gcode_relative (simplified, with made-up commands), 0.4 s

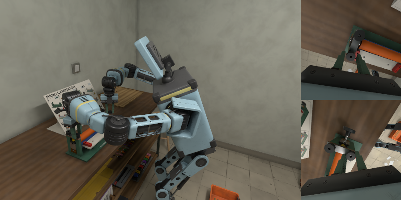R 475 -24 160, 0 0 -100, -98 -21 0, 27. L 591 251 160, 1 0 -100, -27 -96 0, 35. Base. Camera 226 1009 719, -2 -91 -41, -100 0 5

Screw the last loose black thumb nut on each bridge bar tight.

T1 G91 G1 X1.0 Y-0.7 Z0.0 A-0.6 B0.1 C41.6 S41.4
T2 G91 G1 X-0.1 Y-0.1 Z-0.9 A0.1 B0.4 C41.2 S41.2
